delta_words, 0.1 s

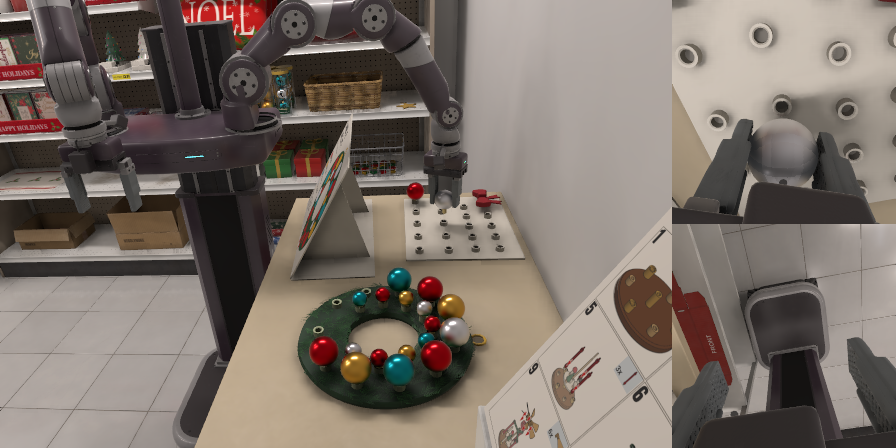R -458 354 832, 0 100 0, -100 0 9, 94. L 231 536 1119, 0 100 -1, 85 0 -52, 48. Base. Camera 616, -4 46 89, 100 8 0

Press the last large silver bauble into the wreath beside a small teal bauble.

R right 0 tipaway 0 L left 4 up 37 near 35 ccw 2 tipleft 1 close 9 B500500500
